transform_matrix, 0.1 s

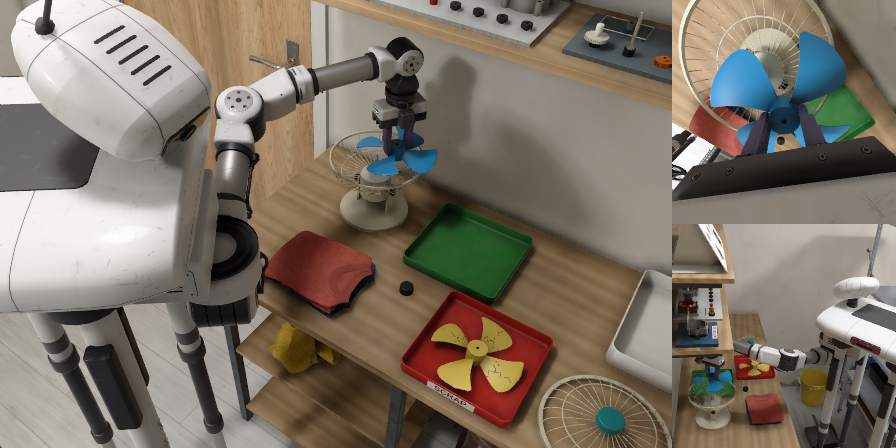R 596 487 228, 1 -1 -100, 96 29 1, 38. Base. Camera 375 -646 1059, 5 73 -69, 100 -7 0
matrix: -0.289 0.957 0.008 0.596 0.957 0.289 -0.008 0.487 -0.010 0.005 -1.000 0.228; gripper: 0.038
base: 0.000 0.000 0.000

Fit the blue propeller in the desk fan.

matrix: -0.289 0.957 0.009 0.563 0.957 0.289 0.000 0.514 -0.002 0.008 -1.000 0.228; gripper: 0.028
